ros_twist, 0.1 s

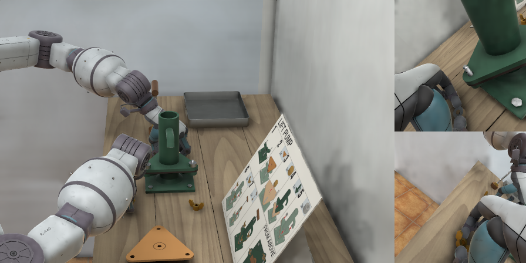R 630 -29 -1, 8 4 -100, -6 100 4, 6, tips 24 38 133, 27 74 134, 9 55 80. L 759 233 -1, 3 0 -100, -96 28 -3, 8, tips 24 -35 133, 27 -74 135, 9 -55 80. Base. Camera 671 -1567 944, 8 90 -43, 100 -9 1

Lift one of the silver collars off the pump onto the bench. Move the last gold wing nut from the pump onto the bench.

right_twist: {linear: {x: 0.023, y: -0.007, z: 0.065}, angular: {x: 0.00, y: 0.00, z: 0.00}}
right_gripper: {position: 0.010}
right_thumb: {thumb_x: -0.001, thumb_y: -0.028, thumb_z: 0.005}
right_index: {index_x: -0.005, index_y: 0.027, index_z: 0.000}
right_middle: {middle_x: 0.000, middle_y: 0.000, middle_z: 0.000}
left_twist: {linear: {x: -0.031, y: -0.006, z: 0.078}, angular: {x: 0.00, y: 0.00, z: -0.18}}
left_gripper: {position: 0.012}
left_thumb: {thumb_x: 0.000, thumb_y: 0.025, thumb_z: -0.001}
left_index: {index_x: -0.006, index_y: -0.032, index_z: 0.000}
left_middle: {middle_x: 0.000, middle_y: 0.000, middle_z: 0.000}
cmd_vel: {linear: {x: 0.000, y: 0.000}, angular: {z: 0.00}}
